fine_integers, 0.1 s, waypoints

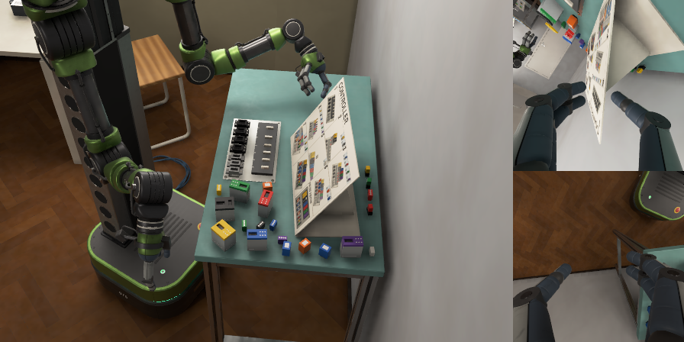R 500 -445 153, 0 0 -100, -42 91 0, 79, tips 0 -49 146, 12 48 147, -12 48 147. L 509 353 178, 56 -78 -29, 62 62 -48, 36, tips 0 27 146, 12 -26 146, -12 -26 146. Base. Camera 1104 -943 1303, -37 58 -73, 84 54 1
49998,-44504,15345,-6813,30657,10,7947,0,-4879,14563,1152,4777,14651,-1152,4779,14651,50914,35332,17791,4159,19509,-9954,3611,0,2719,14582,1152,-2601,14638,-1152,-2603,14638,0,0,0

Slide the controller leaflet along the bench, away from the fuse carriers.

50077,-44541,15312,-6813,30659,8,8047,0,-4957,14556,1151,4844,14667,-1152,4844,14667,51795,35964,16783,3813,16971,-11278,3544,0,2669,14587,1152,-2618,14702,-1152,-2618,14702,41,47,3
